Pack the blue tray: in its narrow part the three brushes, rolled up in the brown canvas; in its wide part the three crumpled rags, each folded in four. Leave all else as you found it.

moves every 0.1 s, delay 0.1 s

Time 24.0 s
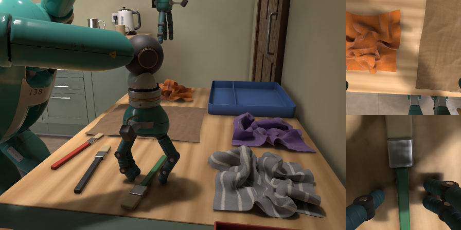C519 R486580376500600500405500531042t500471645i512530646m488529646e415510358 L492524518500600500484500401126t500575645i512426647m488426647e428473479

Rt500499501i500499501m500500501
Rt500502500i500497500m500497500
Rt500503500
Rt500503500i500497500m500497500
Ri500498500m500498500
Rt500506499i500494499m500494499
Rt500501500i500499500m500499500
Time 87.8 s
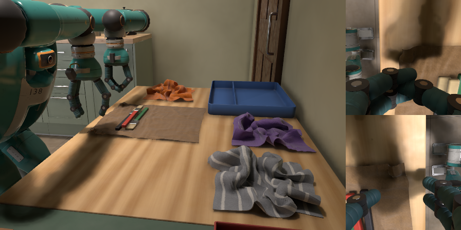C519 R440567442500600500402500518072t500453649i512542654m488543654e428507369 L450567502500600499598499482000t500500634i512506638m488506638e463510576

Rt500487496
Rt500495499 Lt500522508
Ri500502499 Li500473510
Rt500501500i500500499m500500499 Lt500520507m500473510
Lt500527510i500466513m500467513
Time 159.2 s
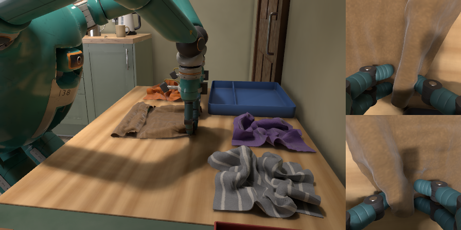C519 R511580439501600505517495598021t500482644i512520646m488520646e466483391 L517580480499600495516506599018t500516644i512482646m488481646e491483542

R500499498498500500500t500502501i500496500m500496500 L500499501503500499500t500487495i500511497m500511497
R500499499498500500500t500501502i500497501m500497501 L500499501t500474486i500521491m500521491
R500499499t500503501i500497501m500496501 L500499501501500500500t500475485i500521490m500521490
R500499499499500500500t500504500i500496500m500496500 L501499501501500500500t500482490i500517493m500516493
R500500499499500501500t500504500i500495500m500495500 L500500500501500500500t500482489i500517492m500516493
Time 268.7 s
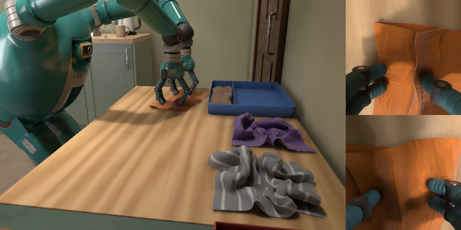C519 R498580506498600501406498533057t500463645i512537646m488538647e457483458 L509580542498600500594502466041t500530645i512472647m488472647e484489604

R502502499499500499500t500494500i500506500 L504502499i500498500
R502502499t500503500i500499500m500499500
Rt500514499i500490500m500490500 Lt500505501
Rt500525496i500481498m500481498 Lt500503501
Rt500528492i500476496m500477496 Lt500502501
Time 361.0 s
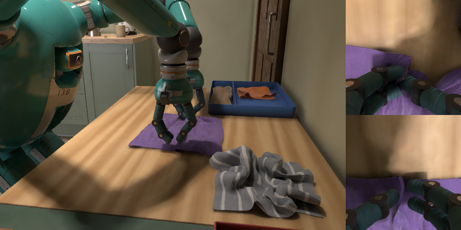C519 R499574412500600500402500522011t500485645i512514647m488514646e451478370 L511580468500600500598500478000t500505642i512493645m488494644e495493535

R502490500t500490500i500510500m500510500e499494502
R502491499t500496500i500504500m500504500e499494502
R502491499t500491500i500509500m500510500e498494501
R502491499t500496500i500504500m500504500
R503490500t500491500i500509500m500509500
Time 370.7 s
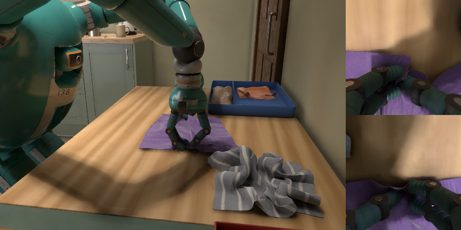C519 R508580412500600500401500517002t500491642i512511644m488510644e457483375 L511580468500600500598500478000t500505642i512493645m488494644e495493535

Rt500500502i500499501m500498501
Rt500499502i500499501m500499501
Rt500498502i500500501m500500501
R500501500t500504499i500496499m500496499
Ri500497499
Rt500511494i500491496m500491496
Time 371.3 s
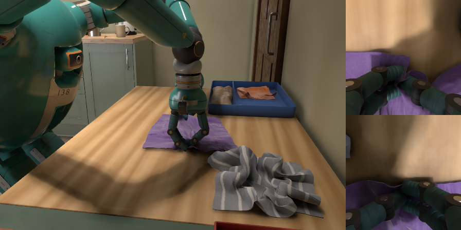C519 R508581412500600500401500517000t500496641i512505643m488505644e457483375 L511580468500600500598500478000t500505642i512493645m488494644e495493535

Rt500520488i500484492m500483492
Rt500520487i500483491m500482491
Rt500519488i500484492
R500501500t500519487m500483491
Ri500485492
Rm500483491
Rt500519487
hold
Ri500485492
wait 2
R501496500t500517489i500487493m500485492
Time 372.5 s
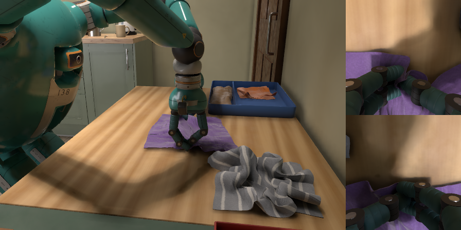C519 R508581412500600500401500517000t500500640i512501642m488501643e457483375 L511580468500600500598500478000t500505642i512493645m488494644e495493535

R501492500t500506497i500496499m500495498
R501489500t500491504i500508503m500507502
R501490500t500486505i500512504m500511503
R502490500t500485504i500513503m500511502
R502491499t500490503i500508502m500507502
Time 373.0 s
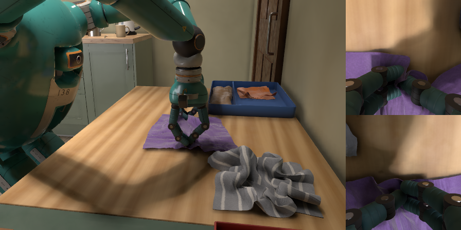C519 R508576412500600500401500517000t500492644i512508645m488509646e456482374 L511580468500600500598500478000t500505642i512493645m488494644e495493535

R503492499t500493501i500507501m500507501
R503493499500500501500i500505500
R504493500t500494500i500506500m500506500
R504493500501500501500t500496500
R505494499501500501500t500495500i500506500m500505500e502497504
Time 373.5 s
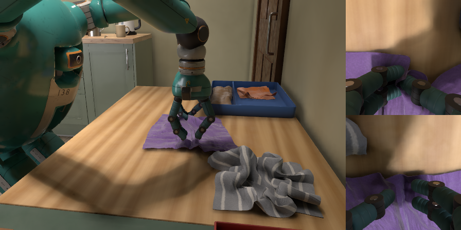C519 R510572412499600500401499517020t500481645i512518646m488518647e455481374 L511580468500600500598500478000t500505642i512493645m488494644e495493535

R505495498500500502500t500496500i500504500m500504500
R506494499t500495500i500506500m500506500
R506495500500500501500i500504500m500504500
R506496499500500502500t500495500i500505500m500505500
R506497499
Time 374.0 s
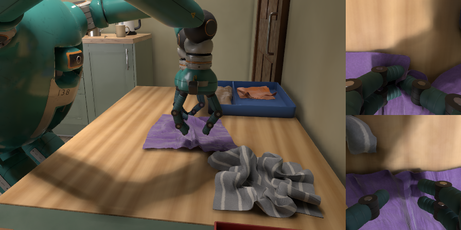C519 R513569411497600501402496517033t500474645i512525647m488525647e456480376 L511580468500600500598500478000t500505642i512493645m488494644e495493535

R504498500
hold
hold
R498505501500500501500t500499500i500501500m500501500
R496511502t500498500i500502500m500502500
R495513503
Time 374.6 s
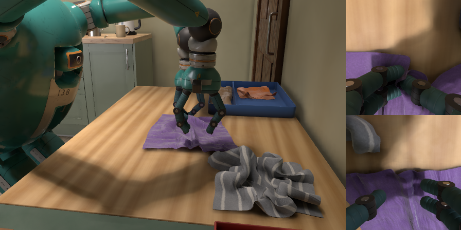C519 R513569411495600501402495517039t500471645i512528647m488528647e458481377 L511580468500600500598500478000t500505642i512493645m488494644e495493535

R496513502m500502500
R497511502501500500500t500499500i500501500
R498511501
R499510500
R500509500
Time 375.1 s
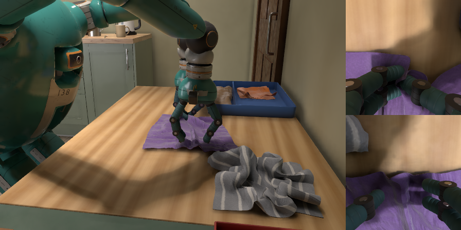C519 R512576412494600501402494517043t500469645i512530647m488530647e458484377 L511580468500600500598500478000t500505642i512493645m488494644e495493535

R501508500
R500508500e503502503
R500508500
R500506500m500499500
R498505501500500501500t500506499i500494499m500494499
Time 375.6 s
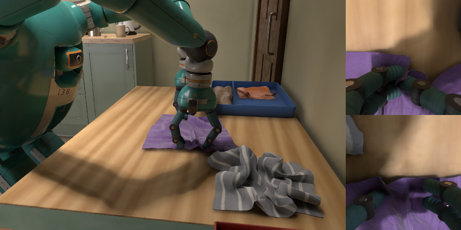C519 R512580412495600501402494517043t500470645i512530647m488530647e459486378 L511580468500600500598500478000t500505642i512493645m488494644e495493535

R497505501t500514497i500488497m500488497
R496505501t500525491i500480494m500480494
R495504500t500531487i500476492m500476492
R496501500t500521491i500482494
R497500501500500501500t500507499i500491499m500491498
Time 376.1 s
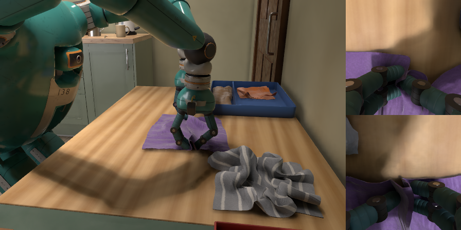C519 R511581413494600501402494517001t500493637i512511641m488511642e459486377 L511580468500600500598500478000t500505642i512493645m488494644e495493535

R497500501t500502502i500496500m500495500
R497500501500500501500t500500503i500497501m500497501
R497501500t500498503i500499501
R497501500500500501500t500500502i500497500
R497501500
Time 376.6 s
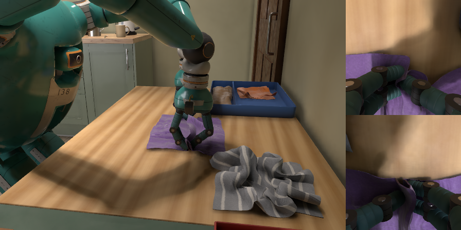C519 R509581413493600501402493517000t500493641i512510644m488510644e459486377 L511580468500600499598500478000t500505642i512493645m488494644e495493535

R497502500501500501500t500499501i500499500m500498500
R498502500t500498502i500500501m500499501
R499502500500500501500t500496503i500501501m500500501
R499502500m500501501
Rt500497502i500502501
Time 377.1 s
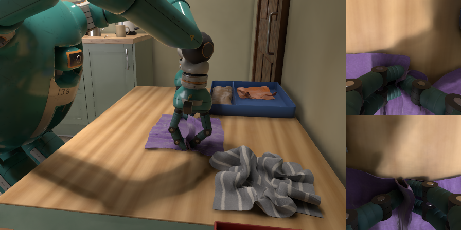C519 R508580413492600502402492517001t500491643i512509645m488509645e459486377 L511580468500600500598500478000t500505642i512493645m488494644e495493535

hold
Rt500497502i500502501
Rt500499501i500500501m500500501
R499502500500500499500t500508497i500493498m500493498
R499502500500500498500t500518490i500484493m500484493
R499502500500500497500t500526483i500478488m500477488
R499501500499500497500i500479489
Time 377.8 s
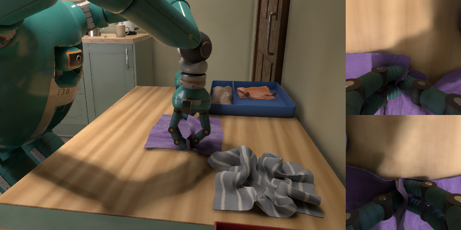C519 R508580413494600502402493517000t500493643i512508645m488508645e459485376 L511580468500600500598500478000t500505642i512493645m488494644e495493535

R499500500499500497500t500525484
hold
R500500499500500497500
R500500500499500497500
hold
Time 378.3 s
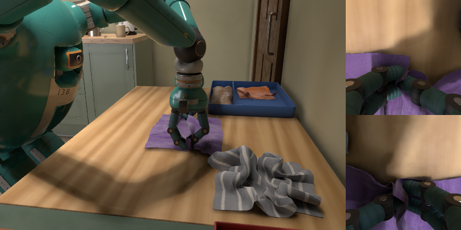C519 R508580413499600501401499517000t500493642i512507644m488508645e457484375 L511580468500600500598500478000t500505642i512493645m488494644e495493535

R500500500
hold
hold
R500497500 L501497500
R499493500e498493501 L502493500
R499490500 L503490500
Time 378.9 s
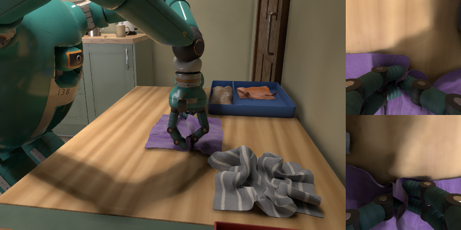C519 R508579413500600500401500517000t500493642i512507644m488508645e457483375 L511580468500600500598500478000t500505642i512493645m488494644e495493535

R499490500 L502489500
R500489500 L503488500
R501488500 L503488500
R501485500500500499500 L504485500500500499500
R501482500500500498500 L504482500500499498500
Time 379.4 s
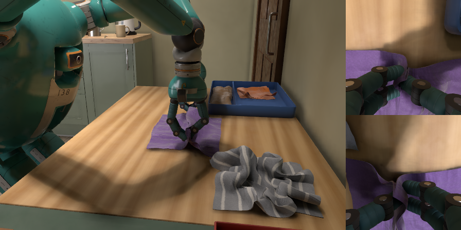C519 R507573413500600500401500517000t500493642i512507644m488508645e455480375 L513573468500600500598500478000t500505642i512493645m488494644e494491536

R501479500500500497500 L504479499500499497500
R501477499499500496500e491484498 L505477499499499496500e495483502
R502476499499500495500 L506475500499499494500
R503475499499500494500 L506475500499498494500
R503476499499500493500 L507477499499498494500
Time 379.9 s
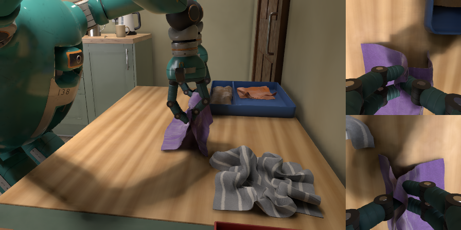C519 R508561413507600499402507517000t500493642i512507644m488508645e451473373 L516561468508600498598492480000t500504642i512493645m488494644e492483538

R504478499499500493500 L507478499499498493500
R504481499499500493500 L508482499499499493500
R505485499499501494500 L509484499499500494500
R506489499499500494500 L509488499499500494500
R507491499499500495500 L511490498499500494500
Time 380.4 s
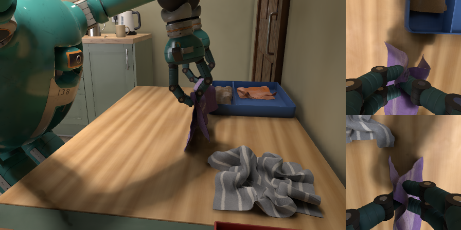C519 R511551412520598497404520517000t500493642i512507644m488508645e446469370 L521551467519598497597480483000t500504642i512493645m488494644e491477539

R509491498499500495500e498494502 L512492498499500495500
R512492498499500494500 L513493498499500495500
R514493498499500494500 L514494498499500494500
R515494498499500495500 L516494497499500494500e498495497
R517494497499500495500 L517494497499500494500
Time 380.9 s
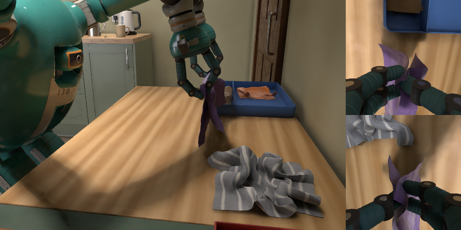C519 R517547411530595495406530516000t500493642i512506644m488508645e445466371 L528547466530595495594470483000t500504642i512493645m488494644e490475539

R519495497499500494500 L518494497499500494500
R520496497499500494500 L519496497499500494500
R521497496499500494500 L519497497498500495500
R522498496499500494500e507501507 L520498497498500495500
R522499497499500495500 L520499496499500494500
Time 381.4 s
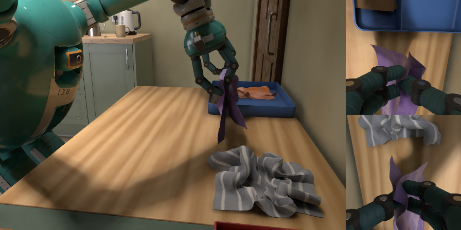C519 R528544409539592494410540516000t500493642i512506644m488508645e447468372 L538544464539592493590460484000t500504642i512493645m488494645e490475538

R514499498499500496500 L513500497
hold
hold
hold
hold
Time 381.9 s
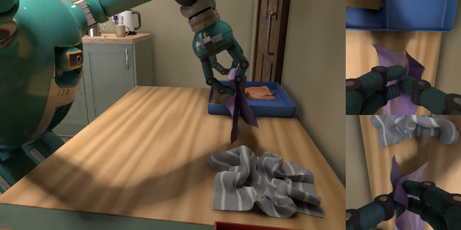C519 R533544409543590493411544515000t500493642i512506644m488508645e449468374 L542544463543590492589456484000t500504642i512493645m488494645e490476536

hold
hold
hold
hold
hold
